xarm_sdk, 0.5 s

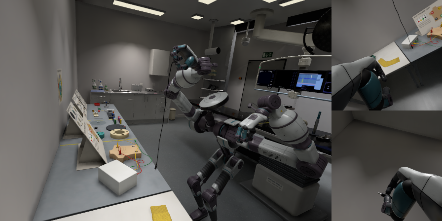R 782 287 714, 85 22 -47, 51 -13 85, 0, tips 25 44 133, 27 69 136, 9 56 79. L 428 495 335, 0 0 -100, -100 -1 0, 9, tips 24 -37 133, 26 -79 135, 8 -54 93. Base. Camera 1234 968 663, -52 -82 -22, -85 52 9
right.set_servo_cartesian([782.2, 287.4, 714.4, 119.0, -12.9, 97.6])
right.set_gripper_position(0)
right.move_thumb(25.2, 43.6, 133.2)
right.move_index(27.3, 68.7, 135.6)
right.move_middle(8.6, 55.9, 79.0)
left.set_servo_cartesian([427.8, 494.9, 335.2, -179.7, 0.2, -89.7])
left.set_gripper_position(63)
left.move_thumb(24.5, -37.4, 132.7)
left.move_index(26.2, -79.3, 135.1)
left.move_middle(8.0, -54.0, 92.9)
base.move(0.0, 0.0, 0.0)

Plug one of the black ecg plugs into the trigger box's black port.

right.set_servo_cartesian([784.3, 288.3, 713.0, 119.2, -12.9, 97.6])
right.move_thumb(25.8, 49.5, 130.8)
right.move_index(28.3, 61.7, 131.6)
right.move_middle(8.6, 55.9, 78.9)
left.set_servo_cartesian([429.2, 495.6, 334.3, -179.8, 0.1, -89.7])
